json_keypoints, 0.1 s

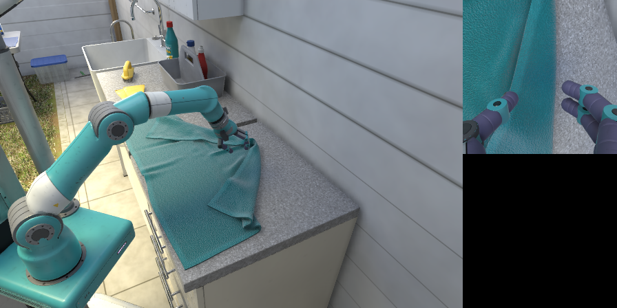R 421 477 982, 35 33 -88, 87 22 43, 40, tips 0 -28 122, 10 27 123, -10 27 123. Camera 671 -350 1578, -25 77 -58, 95 31 0
{"arm": {"points": [379.4, 436.8, 1087.1, 394.8, 470.1, 968.9, 447.5, 483.7, 995.0], "thumb": [0.0, -27.7, 122.0], "index": [9.7, 27.0, 122.9], "middle": [-9.7, 27.1, 122.9]}}

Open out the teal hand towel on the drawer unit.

{"arm": {"points": [384.2, 396.2, 1081.9, 384.3, 407.8, 958.7, 442.2, 413.3, 974.0], "thumb": [0.0, -27.5, 122.0], "index": [9.7, 27.0, 122.7], "middle": [-9.7, 27.0, 123.0]}}
